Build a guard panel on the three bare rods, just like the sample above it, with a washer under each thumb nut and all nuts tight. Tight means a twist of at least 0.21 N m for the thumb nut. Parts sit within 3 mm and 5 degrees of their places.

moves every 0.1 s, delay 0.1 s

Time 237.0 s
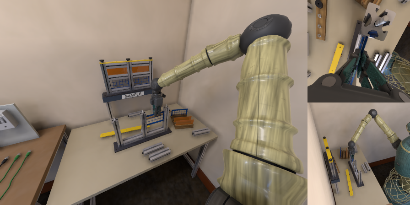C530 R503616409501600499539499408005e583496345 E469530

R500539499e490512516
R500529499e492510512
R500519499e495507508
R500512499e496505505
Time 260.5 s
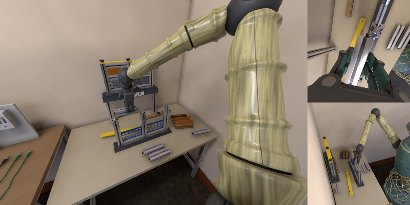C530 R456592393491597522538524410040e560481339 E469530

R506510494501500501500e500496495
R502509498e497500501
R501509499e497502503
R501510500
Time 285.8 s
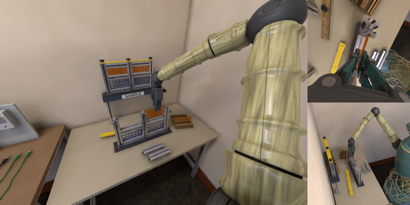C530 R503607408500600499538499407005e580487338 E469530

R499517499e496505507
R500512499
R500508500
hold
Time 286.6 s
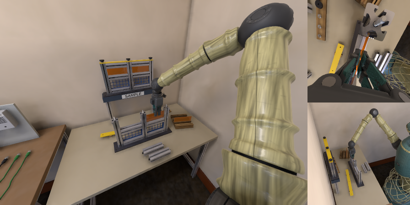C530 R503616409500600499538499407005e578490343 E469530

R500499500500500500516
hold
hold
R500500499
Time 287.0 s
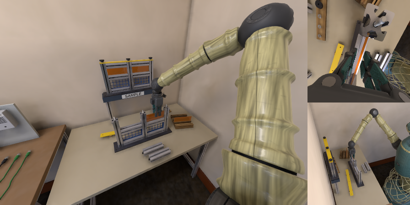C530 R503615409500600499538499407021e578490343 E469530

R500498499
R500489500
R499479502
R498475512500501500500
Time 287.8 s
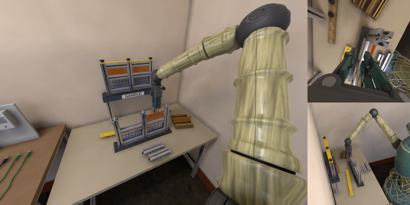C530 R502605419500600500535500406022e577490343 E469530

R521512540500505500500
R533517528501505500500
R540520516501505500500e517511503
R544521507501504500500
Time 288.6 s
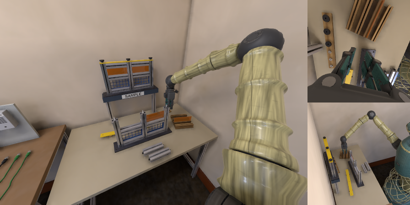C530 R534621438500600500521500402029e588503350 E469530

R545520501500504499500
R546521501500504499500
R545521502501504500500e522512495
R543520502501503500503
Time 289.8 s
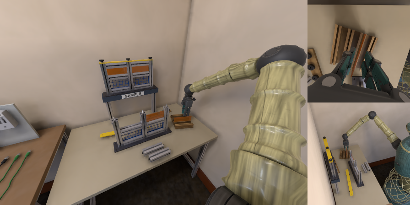C530 R570638439500600500511500401028e609515345 E469530

hold
hold
R499499500
hold
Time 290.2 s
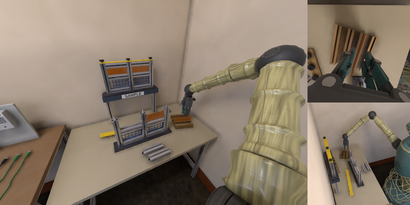C530 R570638439500600500511500401028e609515345 E469530

hold
hold
R500499499
R501499498
hold
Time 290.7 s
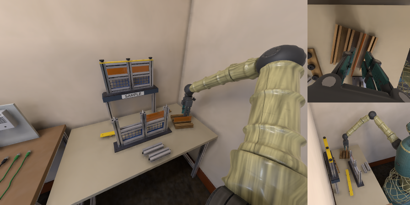C530 R570638439500600500511500401028e609515345 E469530

hold
hold
R499508501
R498517501e496506508
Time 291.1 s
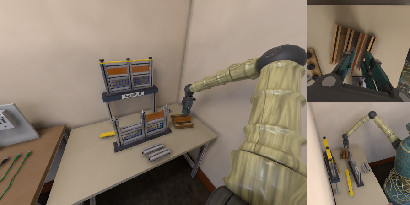C530 R571638439500600500511500401028e609515345 E469530

R499524500500501500500e495508510
R499526500e497510509
R500521499e499510507
R500514499e499506505
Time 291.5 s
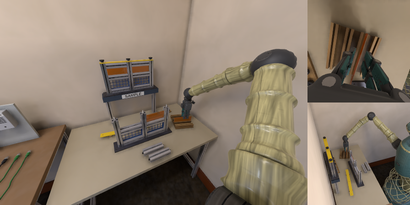C530 R570646439500600499510499400028e608519349 E469530

R499506499
R499501499501500500500
hold
R498498500500500500472
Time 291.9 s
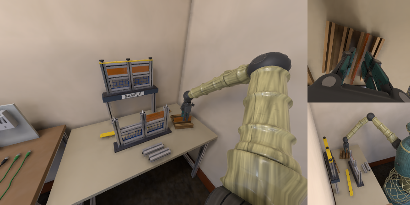C530 R570652439500600500510500400028e607521350 E469530

R499499500
hold
hold
hold
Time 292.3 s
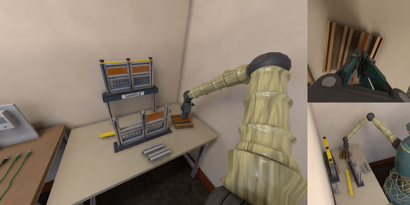C530 R570652439500600500510500400005e607521350 E469530

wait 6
R499499500
hold
hold
R499489499
R498478499
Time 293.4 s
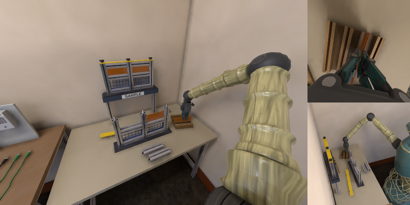C530 R570652439500600500510500401005e607521351 E469530

R494469499
R487466498500499500500e495483491
R475465497500498500500e488480494
R464464497500497500500
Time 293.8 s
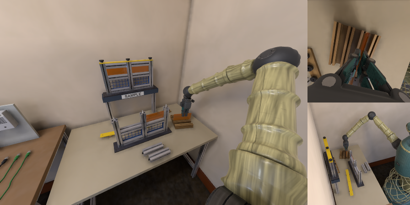C530 R567640439500600500510500401005e606515346 E469530

R459464496500497500500
R459466496500497500500
R460467496500497500500e481483498
R460467496500497500500e479482498
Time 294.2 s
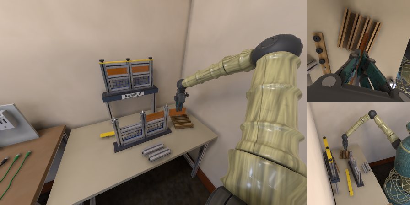C530 R553627438500600500514500401005e600507345 E469530

R460469494499497500500e480484498
R458470491500497501500e480485497
R455472487500497501500e479484496
R455475484500497500500e479484496
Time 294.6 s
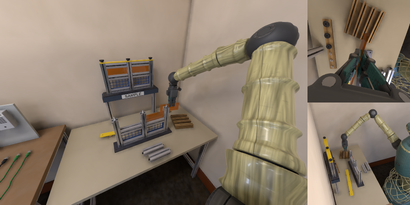C530 R533611436500600500519500402005e590499344 E469530

R456480480500497500500e480485496
R456482478500496501500e480486495
R456483477500497501500e480486495
R456484475499497500500e479487495
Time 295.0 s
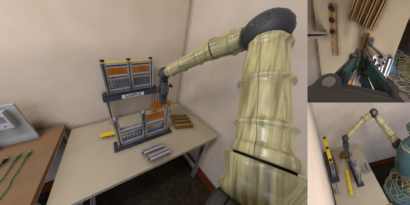C530 R516603429500600501523501403005e581492343 E469530

R456485476499497500500e478487495
R456485476500497501500e477487495
R456484476500497501500e477487495
R456484475500497500500e484495500
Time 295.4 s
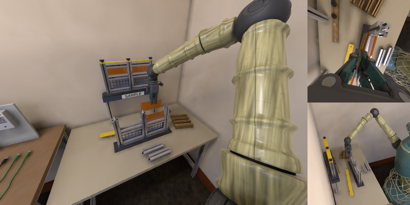C530 R494596418500600500529500404005e570486340 E469530

R456485476500497500500e489501504
R457486477500497501500e484498502
R457486476499497501500e484500504
R456485475499497500500e486503507
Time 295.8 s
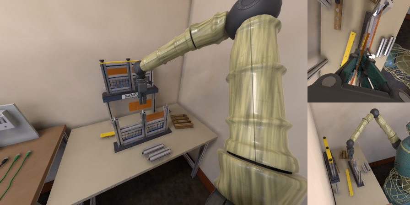C530 R475589408500600501533501406005e562483341 E469530

R458485477500497500500e482500503
R462487480500497501500e478495498
R471489484
R480492489500499501500
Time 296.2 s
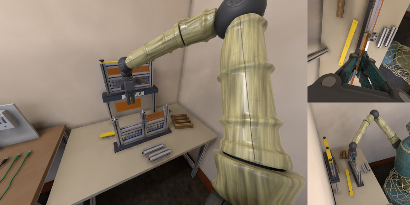C530 R457583399500600501537500407005e554483342 E469530

R491497495
R497499499
hold
hold
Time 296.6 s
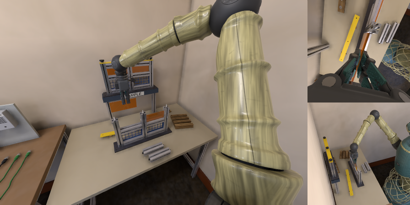C530 R451581396500600500538501408005e550482341 E469530

hold
R501500500
R501501500
R501501500
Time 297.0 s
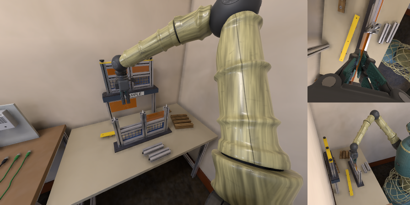C530 R451581396500600500538501408005e551482341 E469530

R501500500
hold
hold
hold
R505504496
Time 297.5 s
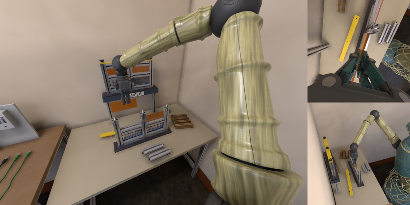C530 R452582396500600500538501408005e551482342 E469530

R511509491
R515512487
R516514486e512498495
R512513489
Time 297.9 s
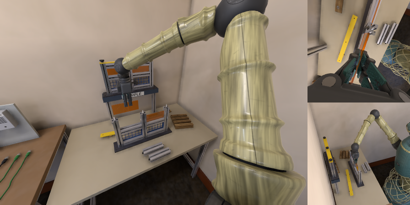C530 R456585393499600501538501408005e555482341 E469530

R507511494
R503509498
R501508499
R500507499
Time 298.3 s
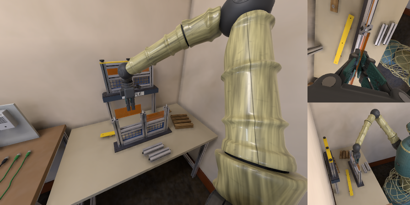C530 R459590390500600501538501408005e557482340 E469530

R500506499
R500504500
hold
hold
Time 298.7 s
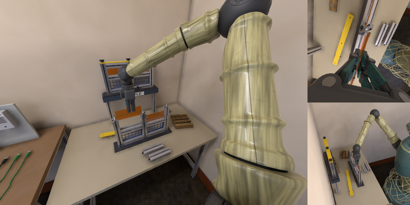C530 R459593390500600500538501408005e557482341 E469530

hold
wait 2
R498499499
hold
hold
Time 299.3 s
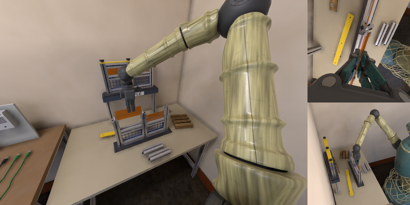C530 R459593390500600500538501408005e556482341 E469530

hold
R500512500499500500500
R500526500e490507510
R499537501499499499500e486508512
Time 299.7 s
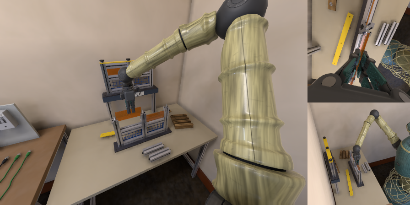C530 R459597390500600500538500408005e556483343 E469530

R500540500e486511514
R500533499e490509511
R500523500
R500515500
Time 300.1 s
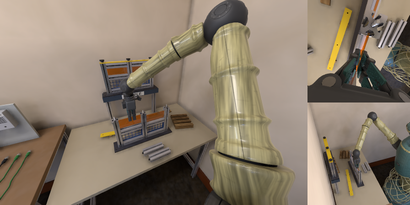C530 R459612390501600499539499408005e550487348 E469530

R500511499
R500505499
R499500499
hold
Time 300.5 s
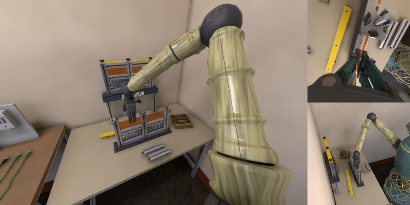C530 R459616390501600499539499408005e549489350 E469530

R500500500
hold
hold
hold
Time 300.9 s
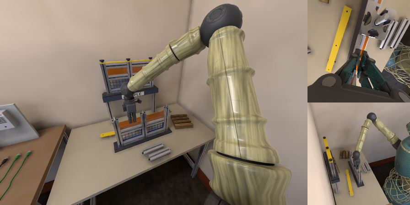C530 R459616390501600499539499408005e549489350 E469530

R500500500
hold
hold
R500500500500500500516
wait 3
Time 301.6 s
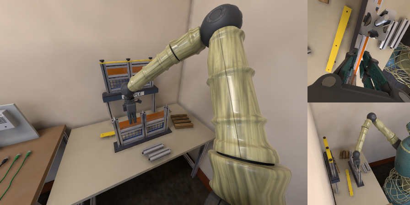C530 R459616390501600499539499408021e549489350 E469530

R500493500
R500482500
R500475491500500500504e508488487
R500474476
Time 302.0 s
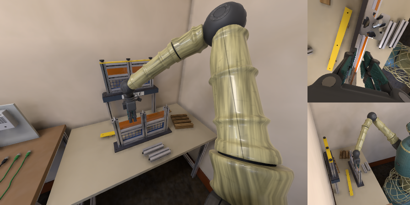C530 R459613390500600499539499408022e551488349 E469530

R506488468501500500506
R518510469
R529529477500500500503e513498495
R534536487e512503501
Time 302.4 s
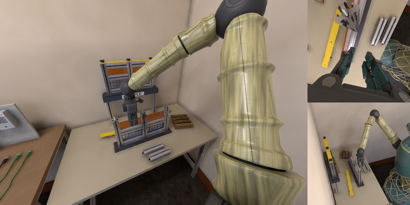C530 R463609379500600500539500408032e555483342 E469530

R535538492499501500504e512506505
R536539493
R536539494500500500503
R536539493
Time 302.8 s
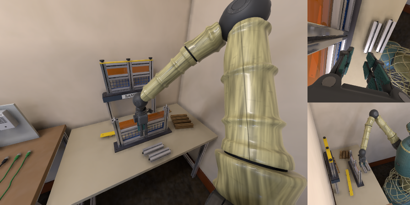C530 R480627373500600499538500408040e560485343 E469530

R534537493501500500504e501505505
R532535493e496504505
R527529494e496504506
R520521496e496504505
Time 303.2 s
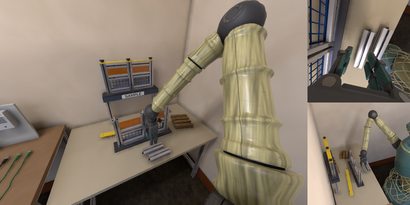C530 R495644370499600500538500408045e562488346 E469530

R512512498e496502502
R504504499
R501500499500500499504
hold
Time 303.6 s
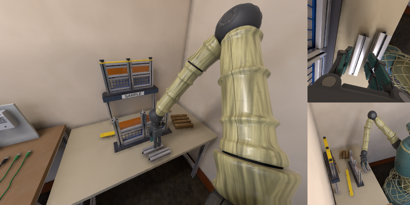C530 R499648369500600500538500408046e561489348 E469530

R500500500500500500500
R499500500500500500497
hold
hold
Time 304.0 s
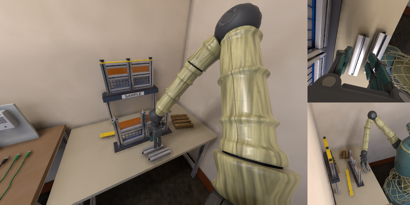C530 R499648369500600500538500408048e561489348 E469530

hold
R500509500
R501520499
R501528499
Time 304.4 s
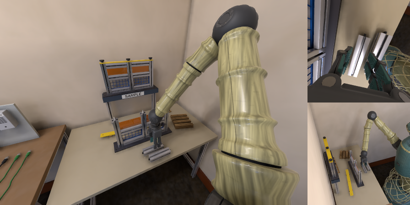C530 R499651369500600500538500408046e559490349 E469530

R500528500e469510514
R500523499
R500516499
R500508499
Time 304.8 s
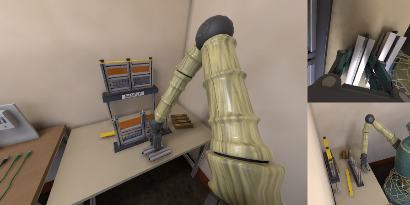C530 R499661369500600500538500408046e548494355 E469530

hold
R499500500
R499499500500500500481
hold
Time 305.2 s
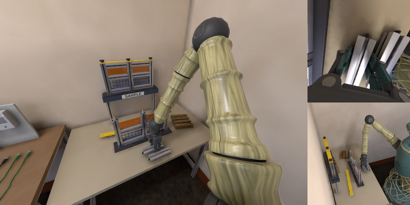C530 R499664369500600500538500408046e546496356 E469530

hold
hold
R500500499
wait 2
R500500500
hold
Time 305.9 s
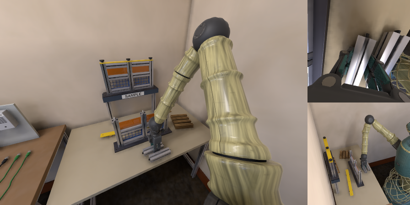C530 R499663369500600500538500408038e546496356 E469530

R500498500
R498488500
R495474501
R487461502
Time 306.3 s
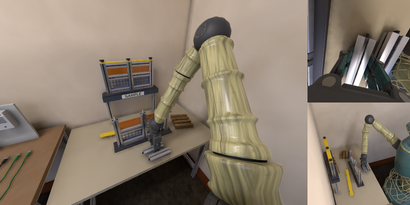C530 R499662369500600500538500408038e548495355 E469530

R478453503e525485482
R472450505
R472450505
R473451505
